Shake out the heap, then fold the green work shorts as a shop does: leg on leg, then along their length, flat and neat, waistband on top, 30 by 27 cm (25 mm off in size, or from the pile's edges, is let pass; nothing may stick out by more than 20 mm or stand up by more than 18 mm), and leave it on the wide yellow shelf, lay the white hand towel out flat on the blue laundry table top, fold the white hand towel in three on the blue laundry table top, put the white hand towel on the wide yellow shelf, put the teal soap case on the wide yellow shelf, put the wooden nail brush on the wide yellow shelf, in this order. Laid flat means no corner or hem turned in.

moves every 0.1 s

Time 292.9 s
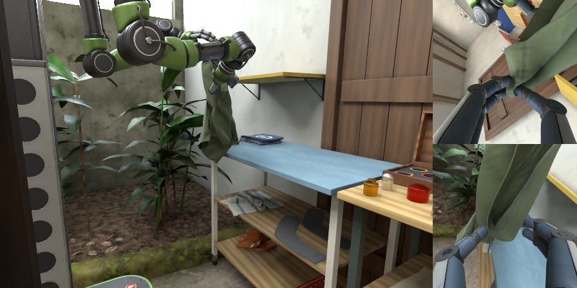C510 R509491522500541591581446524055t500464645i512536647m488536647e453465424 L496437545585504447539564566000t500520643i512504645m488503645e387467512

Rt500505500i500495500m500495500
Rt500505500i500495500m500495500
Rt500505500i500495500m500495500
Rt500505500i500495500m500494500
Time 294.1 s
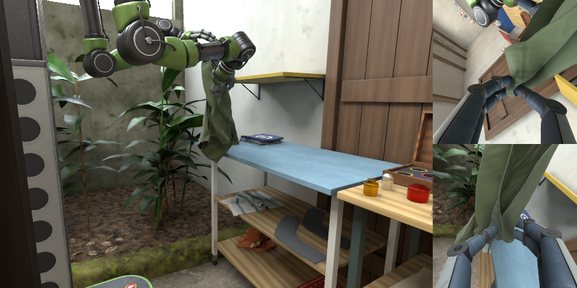C510 R509491522500541591581446524020t500481646i512519647m488518647e453465424 L496437545585504447539564566000t500520643i512504645m488503645e387467512

Rt500505500i500495500m500494500
Rt500505500i500495500m500494500
Rt500505500i500495500m500494500
Rt500505500i500495500m500494500
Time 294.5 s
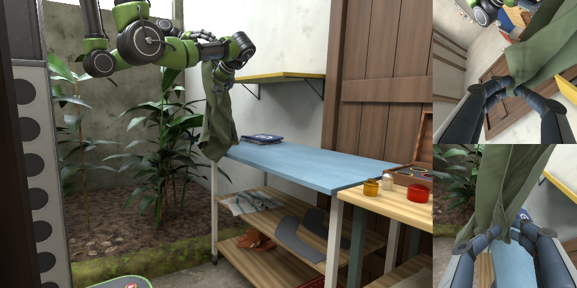C510 R509491522500541591581446524009t500487646i512514647m488511647e453465424 L496437545585504447539564566000t500520643i512504645m488503645e387467512

Rt500505500i500495500m500494500
Rt500505500i500495500m500494499
Rt500506500i500494500m500493499
Rt500506500i500494500m500494500
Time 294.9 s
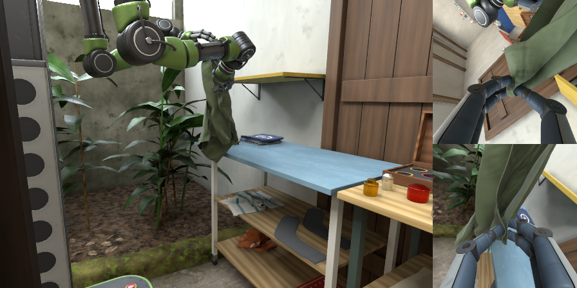C510 R509490522500541591581446524000t500491646i512509647m488506647e453465424 L496437545585504447539564566000t500520643i512504645m488503645e387467512

Rt500506499i500494499m500494499
Rt500502499i500493499m500494499
Ri500492499m500496498
hold
Rt500514494i500491495m500490495
Rt500523488i500485491m500483491
Rt500530483i500480488m500477488
